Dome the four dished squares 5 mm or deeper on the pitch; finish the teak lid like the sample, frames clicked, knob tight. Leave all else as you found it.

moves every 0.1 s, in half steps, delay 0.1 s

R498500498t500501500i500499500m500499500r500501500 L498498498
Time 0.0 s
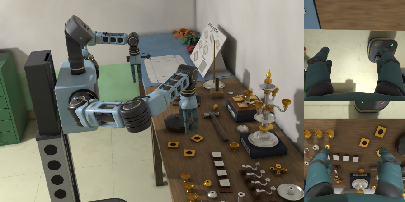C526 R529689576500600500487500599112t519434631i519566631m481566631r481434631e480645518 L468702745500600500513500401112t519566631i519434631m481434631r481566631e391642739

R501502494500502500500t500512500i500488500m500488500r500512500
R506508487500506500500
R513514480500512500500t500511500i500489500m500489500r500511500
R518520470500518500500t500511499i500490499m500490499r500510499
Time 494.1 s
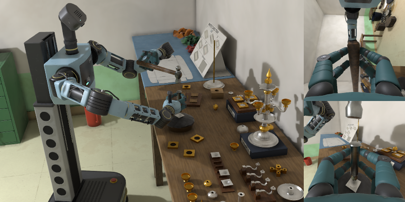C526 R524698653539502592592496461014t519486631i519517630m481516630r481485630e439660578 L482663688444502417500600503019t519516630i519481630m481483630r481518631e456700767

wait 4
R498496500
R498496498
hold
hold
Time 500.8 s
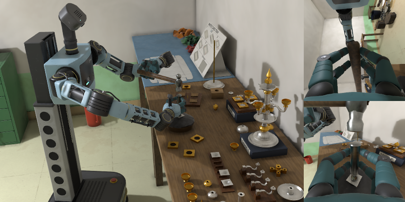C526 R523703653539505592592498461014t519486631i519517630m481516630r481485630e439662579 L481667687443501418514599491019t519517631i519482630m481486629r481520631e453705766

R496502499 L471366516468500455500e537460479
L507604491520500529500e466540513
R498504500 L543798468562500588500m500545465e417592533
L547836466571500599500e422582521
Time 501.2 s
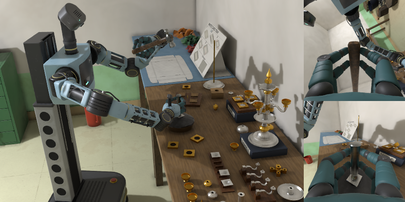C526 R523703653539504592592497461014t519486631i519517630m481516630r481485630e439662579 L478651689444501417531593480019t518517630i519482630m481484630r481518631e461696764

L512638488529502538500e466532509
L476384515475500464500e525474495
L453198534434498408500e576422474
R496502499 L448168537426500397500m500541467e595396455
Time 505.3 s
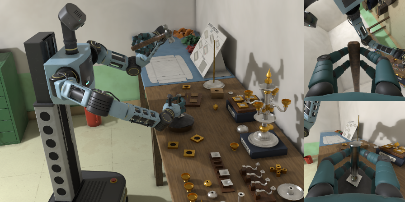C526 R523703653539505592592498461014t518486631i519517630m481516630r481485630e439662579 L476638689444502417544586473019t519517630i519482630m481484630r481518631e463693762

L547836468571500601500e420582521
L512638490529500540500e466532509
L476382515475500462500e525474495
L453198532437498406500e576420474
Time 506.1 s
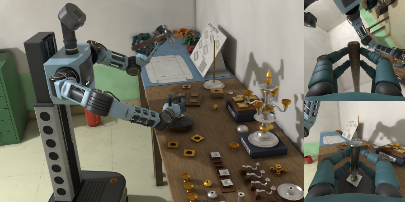C526 R523703653539504592592498461014t518486631i519517630m481516630r481485630e439662579 L476638689444503417544585473019t518517630i519482630m481483631r481518631e463693762

L547836466571500601500e420584521
L512636488529500538500e466532509
L476384513475500462500e525474495
L453198532437500406500i500546463m500547463e576420474
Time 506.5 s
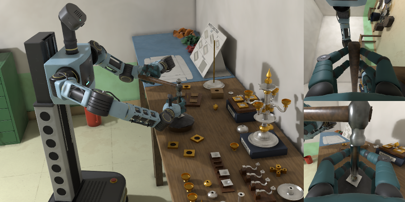C526 R523703653539505592592498461014t518486631i519517630m481516630r481485630e439662579 L483682685443501418499600502019t518517630i519482630m481482631r481516631e451706766

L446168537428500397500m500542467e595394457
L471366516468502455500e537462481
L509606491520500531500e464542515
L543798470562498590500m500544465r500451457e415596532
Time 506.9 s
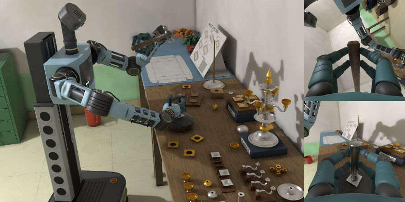C526 R523703653539505592592498461014t518486631i519517630m481516630r481485630e439662579 L476638689444503417544586473019t518517630i519482630m481484630r481518631e463693762

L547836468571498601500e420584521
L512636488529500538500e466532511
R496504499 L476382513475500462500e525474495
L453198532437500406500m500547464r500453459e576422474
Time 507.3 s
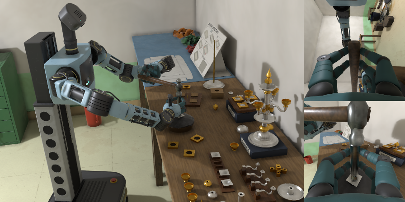C526 R523703653539505592592498461014t518486631i519517630m481516630r481485630e439662579 L483682685443501418499600502019t518517630i519482630m481482630r481516630e451706766

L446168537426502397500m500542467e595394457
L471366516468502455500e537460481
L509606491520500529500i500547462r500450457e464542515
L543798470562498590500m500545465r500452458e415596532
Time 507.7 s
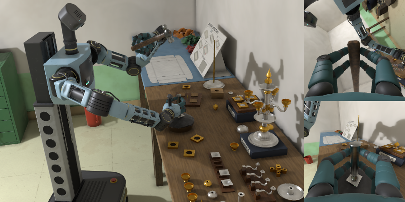C526 R523703653539505592592497461014t518486631i519517630m481516630r481485630e439662579 L476638689444503417544586473019t518517630i519482630m481483630r481517630e463693762

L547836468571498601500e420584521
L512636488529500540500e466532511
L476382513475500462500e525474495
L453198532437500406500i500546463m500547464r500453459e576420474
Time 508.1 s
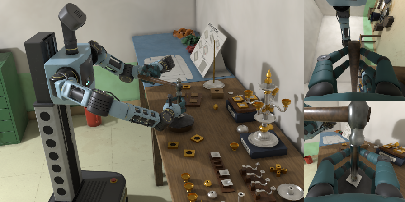C526 R523703653539505592592498461014t518486631i519517630m481516630r481485630e439662579 L483682685443501418499600502019t518517630i519482630m481482630r481516630e451706766

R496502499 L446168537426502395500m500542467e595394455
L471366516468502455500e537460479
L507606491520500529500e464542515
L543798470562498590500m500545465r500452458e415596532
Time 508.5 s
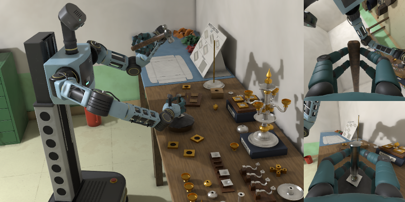C526 R523703653539505592592497461014t518486631i519517630m481516630r481485630e439662579 L476638689444503417544586473019t518517630i519482630m481483630r481517630e463693762

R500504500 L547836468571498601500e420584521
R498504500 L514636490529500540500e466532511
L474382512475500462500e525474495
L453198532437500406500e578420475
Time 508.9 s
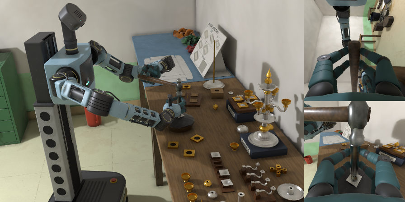C526 R523703653539505592592498461014t518486631i519517630m481516630r481485630e439662579 L483682685443501418499600503019t517517630i519482630m481482630r481516630e451706766

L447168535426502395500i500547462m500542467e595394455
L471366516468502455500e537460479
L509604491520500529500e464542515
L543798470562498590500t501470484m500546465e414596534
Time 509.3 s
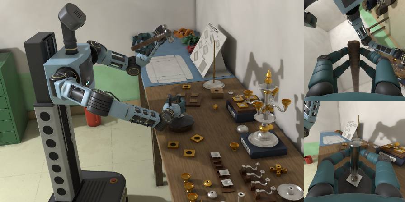C526 R523703653539505592592498461014t518486631i519517630m481516630r481485630e439662579 L476638689444503417544586473019t518517630i519482630m481483630r481517630e463693762

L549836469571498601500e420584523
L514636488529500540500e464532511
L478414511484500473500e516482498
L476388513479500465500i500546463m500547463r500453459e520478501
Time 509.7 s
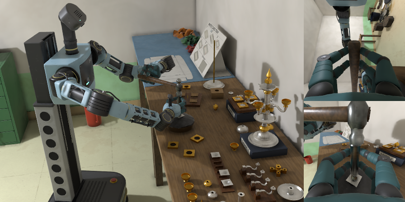C526 R523703653539505592592498461014t518486631i519517630m481516630r481485630e439662579 L483682685443502418499600502019t518517630i519482630m481482631r481516630e451706766

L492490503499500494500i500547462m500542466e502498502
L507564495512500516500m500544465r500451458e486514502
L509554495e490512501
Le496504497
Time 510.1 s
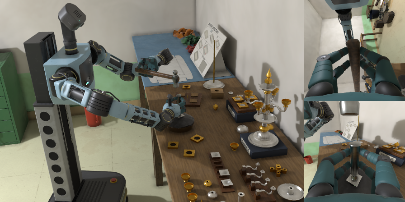C526 R523703653539505592592498461014t518486631i519517630m481516630r481485630e439662579 L481674686443503418508600498019t519516630i519481630m481485630r481519631e452705767

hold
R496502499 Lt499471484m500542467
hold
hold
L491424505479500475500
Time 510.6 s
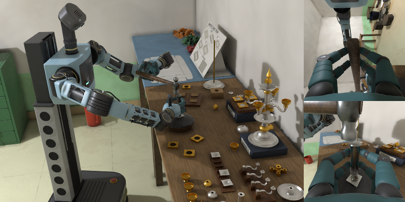C526 R523703653539505592592498461014t518486631i519517630m481516630r481485630e439662579 L481676686443503418505600500019t519516630i519481630m481485630r481519631e452705767

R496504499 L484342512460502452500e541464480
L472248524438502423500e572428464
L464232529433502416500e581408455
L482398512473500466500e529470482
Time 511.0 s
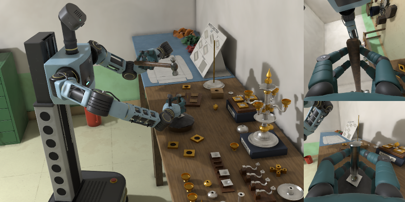C526 R523703653539505592592498461014t518486631i519517630m481516630r481485630e439662579 L480655687443502418526595484019t519516630i519481630m481485630r481520631e458700764

R498502500 L512620486523500536500e462548515
L544804464564500590500e417596531
R500504500 L548840462572500601500e423584517
L514638486529500538500e466532509
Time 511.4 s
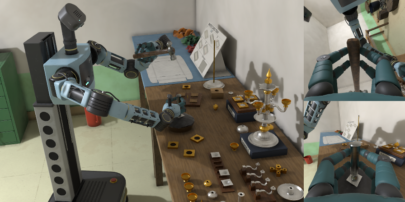C526 R523703653539504592592497461014t518486631i519517630m481516630r481485630e439662579 L481659686443501418523596485019t519516630i519481630m481484630r481519631e457701764

R496504499 L476384515477500464500e523476497
L453200536436498408500t500470484m500546465e574422478
L448170541426500397500m500541468e590396460
L473368518468500455500e535462483
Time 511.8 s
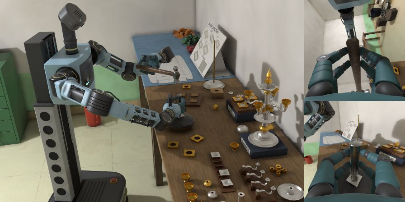C526 R523703653539505592592498461014t518486631i519517630m481516630r481485630e439662579 L481659686443501418521597487019t519516630i519481630m481485630r481520631e457701764

L510606489520500531500e464542513
L541798465562500590500i500547462m500544466r500451457e417594529
L548836462571500601500e423584517
L512636488529500538500e466532509
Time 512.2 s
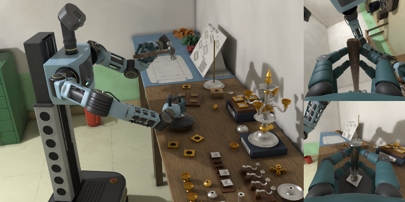C526 R523703653539504592592497461014t518486631i519517630m481516630r481485630e439662579 L481659686444501417523596486019t518516630i519481630m481484630r481518631e457701764

L475384517477500462500e525474497
L453198536437498406500m500546464r500453458e574422478
L448168541426500397500t500472485m500542468e590396460
L473366518468500457500e535460481
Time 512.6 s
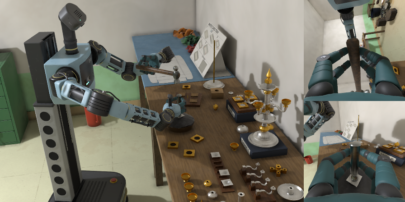C526 R523703653539505592592498461014t518486631i519517630m481516630r481485630e439662579 L481660686443501418521597487019t519516630i519481630m481485630r481519631e457701764

L510606489520500531500e464542513
R498502500 L541798465562500590500t500470484m500544465r500451457e419594529
L546836462571500599500e425584518
R498504500 L512636486529502538500e468532510
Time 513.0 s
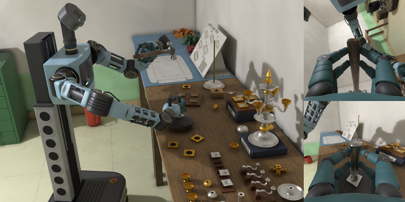C526 R523703653539504592592497461014t518486631i519517630m481516630r481485630e439662579 L481659686444501417523596486019t519516630i519481630m481484630r481518630e457701764

R496504499 L476384515475500462500e525474497
R496502499 L453198536436498408500m500546465r500453459e574420478
R496502499 L448168541426500397500t499472485m500542468r500449458e590394460
L473366520468500455500e535460481
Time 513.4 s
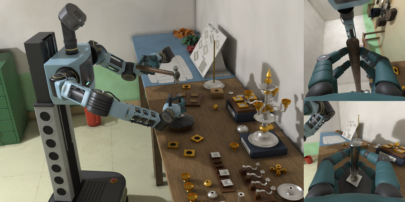C526 R523703653539505592592498461014t518486631i519517630m481516630r481485630e439662579 L481660686443501418521597487019t519516630i519481630m481485630r481519631e457701764

L510606489520500529500e464542513
L541798465562500590500t500470484m500545465r500451457e417596529
R500504500 L546836462571500601500e423584517
R498504500 L512636486529500540500e466532509
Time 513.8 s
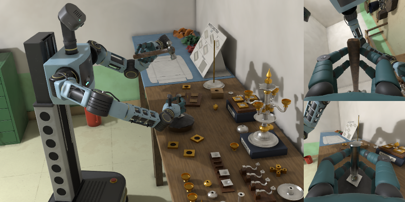C526 R523703653539504592592497461014t518486631i519517630m481516630r481485630e439662579 L480652687444502417531593481019t518517630i519482630m481484630r481518631e457701764

L475384517475500462500e525474497
L453198536437498406500e574422478
L448168541426500397500m500542467r500449457e593394459
R496502499 L473366518468500457500e535460481
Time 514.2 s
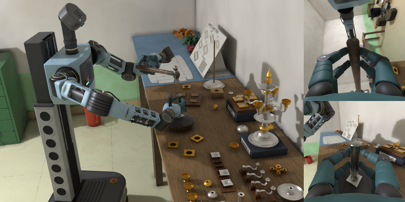C526 R523703653539505592592498461014t518486631i519517630m481516630r481485630e439662579 L481660687444501417521597487019t519516630i519481630m481485630r481519631e457701764

L510606489520502531500e466540513
L541798465562500590500m500545465e419594531
R500504500 L546836462571500599500e425584518
R498504500 L512636486529500538500e466532509
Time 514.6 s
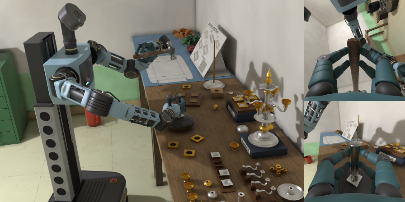C526 R523703653539504592592497461014t518486631i519517630m481516630r481485630e439662579 L481659686443501418522596486019t518516630i519481630m481484630r481518631e457701764

L475382517475500462500e525474495
L453198536437498406500e574422478
R496502499 L448168541426500397500m500542467e590396460
L473366518466500455500e535460481
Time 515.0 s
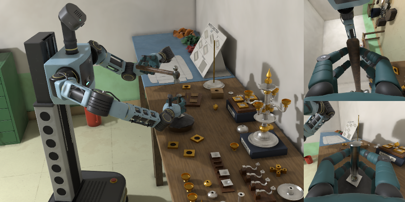C526 R523703653539505592592498461014t518486631i519517630m481516630r481485630e439662579 L481659686444502417521597487019t519517630i519482630m481485630r481519631e457701764

L510604489520502531500e464540513
L541798465562500590500m500545465e419594529
R498504502 L546836462571500601500e423584517
R498504500 L512636488529500538500e466534509
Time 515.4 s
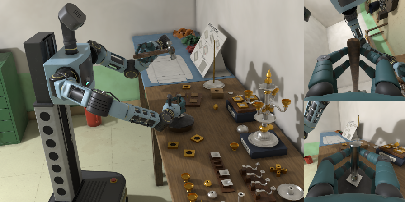C526 R523703653539505592592498461014t518486631i519517630m481516630r481485630e439662579 L481659686443501418522596486019t518516630i519481630m481484630r481518631e457701764

L475382517475500462500e525474497
L453198536437498406500e574422478
R496502499 L448168541426500397500m500542467e592394461
L473368518468500455500e535460481
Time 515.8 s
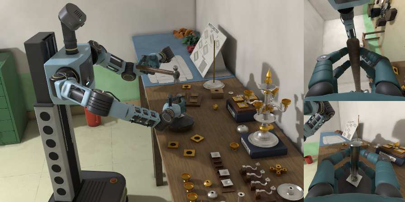C526 R523703653539505592592498461014t518486631i519517630m481516630r481485630e439662579 L481659687444501417521597487019t519517630i519482630m481485630r481519631e457701764

L510606489520502529500e464542513
L541798465562500590500m500545465e417594529
R498504502 L546834462571500601500e423584517
R498504500 L512636486529500540500e466532509
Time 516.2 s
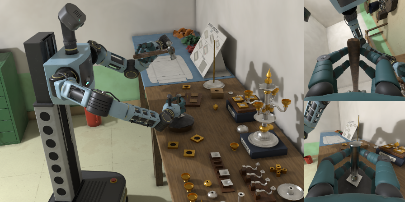C526 R523703653539505592592497461014t518486631i519517630m481516630r481485630e439662579 L481659687443502418523596486019t518516630i519481630m481483630r481518631e457701764

L478414513482500471500e516484500
L478386515477500462500e522478503
R496502499 L492484503497500492500m500542467e504496501
L505560495512500516500m500544466e488514500
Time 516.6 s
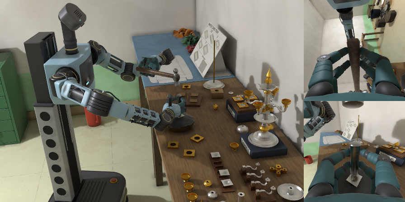C526 R523703653539505592592498461014t518486631i519517630m481516630r481485630e439662579 L481667686443502418514599493019t518517630i519482630m481484630r481518630e455703765

L507550495e490510499
Le496504499
R496504499 L498502500496500497500
L498498500
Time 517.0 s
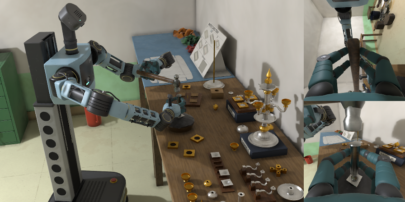C526 R523703653539505592592498461014t518486631i519517630m481516630r481485630e439662579 L482675685443502418505600499019t518517630i519482630m481484630r481518631e453705765

hold
hold
L492428513483500477500
L486352526464500454500e536462491
